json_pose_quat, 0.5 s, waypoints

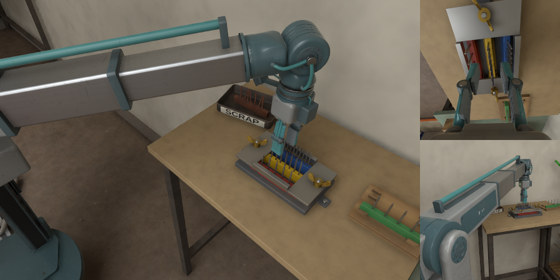R 582 637 101, 0 0 -100, 8 100 0, 33. Base. Camera 830 180 609, -52 48 -71, 70 71 -2
{"arm": {"position": [0.582, 0.637, 0.101], "rotation": [0.002, 0.041, 0.999, -0.001], "gripper": 0.033}, "base": [0.000, 0.000, 0.000]}

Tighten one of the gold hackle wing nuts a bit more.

{"arm": {"position": [0.509, 0.636, 0.064], "rotation": [0.000, -0.051, 0.999, 0.002]}, "base": [-0.001, 0.000, 0.000]}
